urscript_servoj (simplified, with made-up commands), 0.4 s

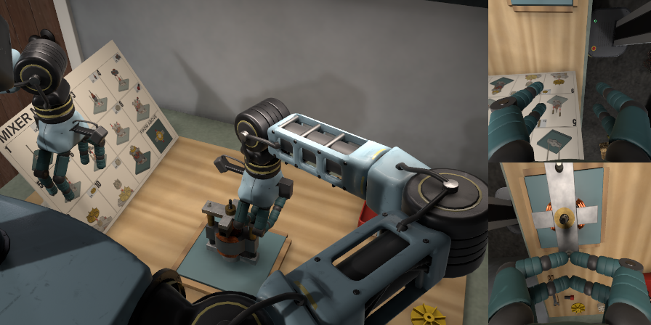R joints 95 43 -99 107 -88 83 -108, 451 -144 143, 0 0 -100, 99 -14 0, 1, tips 19 -9 108, 19 8 108, -19 6 108, -19 -6 108. L joints 103 59 -94 124 -81 92 -119, 391 193 215, 1 0 -100, -100 6 -1, 74, tips 18 45 131, 19 -45 131, -19 -45 131, -19 45 131. Torso joints 755. Base. Camera -116 -324 780, 72 27 -64, 34 -94 -1
right: servoj([1.6601, 0.7509, -1.7314, 1.8744, -1.5433, 1.4539, -1.8821])
right: rq_move(253)
right: set_thumb([0.019, -0.009, 0.108])
right: set_index([0.019, 0.008, 0.108])
right: set_middle([-0.019, 0.006, 0.108])
right: set_ring([-0.019, -0.006, 0.108])
left: servoj([1.7967, 1.0305, -1.6365, 2.1593, -1.4086, 1.6053, -2.0690])
left: rq_move(86)
left: set_thumb([0.018, 0.045, 0.131])
left: set_index([0.019, -0.045, 0.131])
left: set_middle([-0.019, -0.045, 0.131])
left: set_ring([-0.019, 0.045, 0.131])
set_torso([0.755])
set_base([0.000, 0.000, 0.0000])

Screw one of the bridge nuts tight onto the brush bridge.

right: servoj([1.6712, 0.7330, -1.7492, 1.9137, -1.5356, 1.4464, -0.8277])
right: rq_move(255)
right: set_thumb([0.019, -0.004, 0.105])
right: set_index([0.019, 0.002, 0.104])
right: set_middle([-0.019, 0.001, 0.104])
right: set_ring([-0.019, 0.000, 0.104])
left: servoj([1.7951, 1.0293, -1.6378, 2.1561, -1.4102, 1.6042, -2.0711])
left: rq_move(85)
left: set_thumb([0.018, 0.046, 0.131])
set_base([0.000, 0.000, 0.0002])
